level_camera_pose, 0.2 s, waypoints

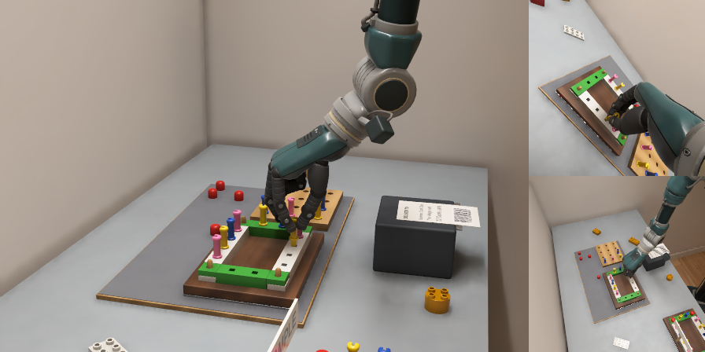R 43 363 860, -4 100 8, -100 -4 -1, 0, tips 15 39 124, 23 53 125, 6 55 126, -10 43 56, -22 42 51. Base. Camera 443, 0 33 95, 100 0 0
R511591465496600508400496499000t500500500i500500500m500500500r500500500l500500500 B500500500

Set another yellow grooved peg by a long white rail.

R511592465496600508400496499000t500507497i499497499m499495498r500499500
